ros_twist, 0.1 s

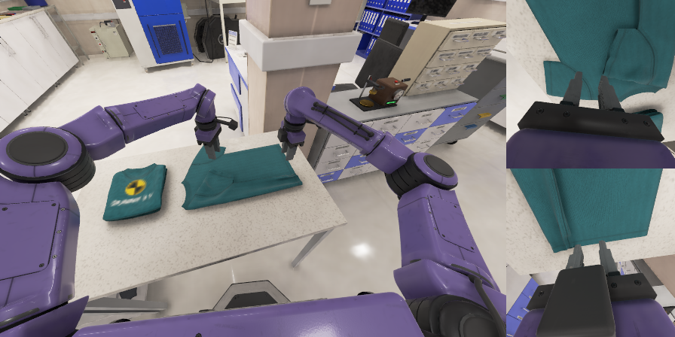R 575 -178 83, 1 0 -100, 98 19 1, 32. L 605 102 83, 0 0 -100, -94 35 0, 32. Base. Head -5 50. Camera 127 -7 541, 64 -6 -77, -9 -100 0

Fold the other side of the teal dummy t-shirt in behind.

right_twist: {linear: {x: 0.022, y: 0.021, z: 0.079}, angular: {x: 0.00, y: 0.00, z: 0.00}}
right_gripper: {position: 0.032}
left_twist: {linear: {x: 0.016, y: 0.064, z: 0.071}, angular: {x: 0.00, y: -0.01, z: -0.05}}
left_gripper: {position: 0.032}
cmd_vel: {linear: {x: 0.000, y: 0.000}, angular: {z: 0.00}}
head: {pan: 0.00, tilt: 0.00}
